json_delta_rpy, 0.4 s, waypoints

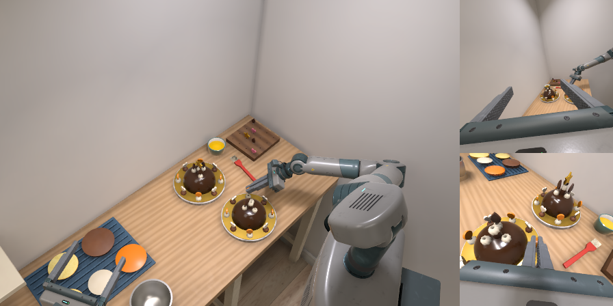R 447 -511 960, 67 27 -69, 38 -93 0, 5. L 684 133 1337, 11 -99 -7, -99 -10 -8, 128. Base. Camera 207 482 2342, 21 -63 -75, -93 -37 5

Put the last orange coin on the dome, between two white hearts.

{"right": {"position": {"x": -0.2, "y": 0.8, "z": -4.4}, "grip": 0.05}, "left": {"position": {"x": 0.2, "y": -0.2, "z": -0.2}}}
